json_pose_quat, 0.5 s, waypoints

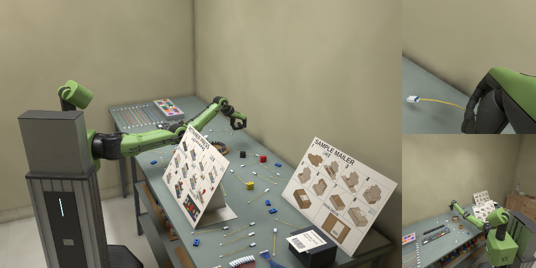R 487 -764 101, 3 -9 -100, 41 -91 10, 0, tips 17 39 106, 19 51 108, 7 43 71, -10 40 63. Base. Camera -1393 -702 913, 91 8 -41, 8 -100 -1
{"arm": {"position": [0.487, -0.764, 0.101], "rotation": [0.048, 0.977, 0.210, 0.006], "gripper": 0.000, "thumb": [0.017, 0.039, 0.106], "index": [0.019, 0.051, 0.108], "middle": [0.007, 0.043, 0.071], "ring": [-0.010, 0.040, 0.063]}, "base": [0.000, 0.000, 0.000]}

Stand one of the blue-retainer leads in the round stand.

{"arm": {"position": [0.488, -0.764, 0.112], "rotation": [0.049, 0.976, 0.210, 0.007], "thumb": [0.018, 0.040, 0.106], "index": [0.019, 0.049, 0.107], "middle": [0.007, 0.043, 0.070]}}
